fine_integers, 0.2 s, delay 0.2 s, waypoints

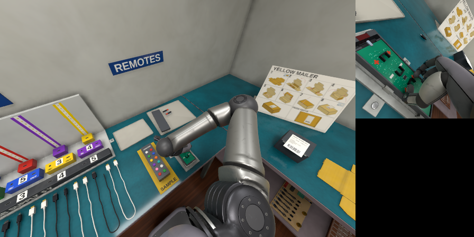R 340 -245 30, 5 -3 -100, -1 -100 3, 12, tips 14 22 90, 15 54 92, 5 38 53, -9 35 47. Base. Head -36 47. Camera 115 -49 590, 55 -40 -73, -59 -81 0
34036,-24495,2961,31073,-95,795,1188,1370,2161,8973,1452,5440,9171,544,3778,5253,-903,3529,4691,0,0,0,-6296,8167

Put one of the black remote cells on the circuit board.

39603,-26482,8034,30917,2309,887,1058,1441,2172,9020,1521,5479,9183,544,3641,6036,-801,3395,5353,-3,18,0,-6293,8166
